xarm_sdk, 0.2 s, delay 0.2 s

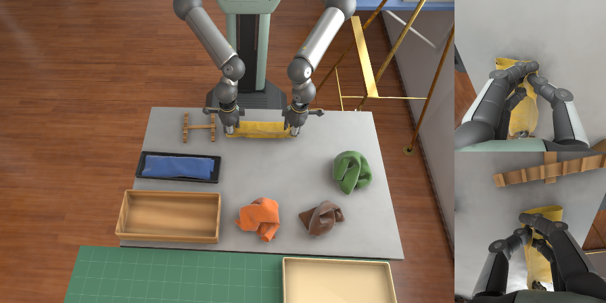R 654 -51 815, -8 5 -100, -100 0 8, 0, tips 0 -3 145, 23 -7 142, 0 12 149, -23 -1 144. L 654 183 814, -6 -4 -100, 100 -1 -6, 0, tips 0 4 144, 23 4 143, 0 -11 149, -23 2 144. Base. Camera 1435 9 1870, -54 -6 -84, -5 100 -4
right.set_servo_cartesian([653.5, -51.5, 814.8, 175.5, 2.9, -90.2])
right.set_gripper_position(0)
right.move_thumb(0.0, -2.5, 144.6)
right.move_index(23.0, -7.4, 142.3)
right.move_middle(0.0, 12.0, 148.8)
right.move_ring(-23.0, -1.5, 143.8)
left.set_servo_cartesian([654.4, 182.6, 814.3, -176.6, 2.1, 89.5])
left.set_gripper_position(0)
left.move_thumb(0.0, 4.2, 144.5)
left.move_index(23.0, 3.6, 142.9)
left.move_middle(0.0, -10.7, 149.0)
left.move_ring(-23.0, 1.8, 144.5)
base.move(0.0, 0.0, 0.0)

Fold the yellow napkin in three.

right.set_servo_cartesian([650.2, -51.7, 813.9, 175.5, 2.9, -90.3])
right.move_thumb(0.0, 12.4, 135.8)
right.move_index(23.0, -7.7, 142.6)
right.move_middle(0.0, -4.2, 142.3)
right.move_ring(-23.0, -3.9, 142.6)
left.set_servo_cartesian([653.0, 182.9, 814.3, -176.6, 2.1, 90.0])
left.move_thumb(0.0, -10.0, 136.0)
left.move_index(23.0, 4.0, 142.3)
left.move_middle(0.0, 5.5, 142.1)
left.move_ring(-23.0, 4.5, 142.4)
base.move(0.1, 0.0, 0.0)
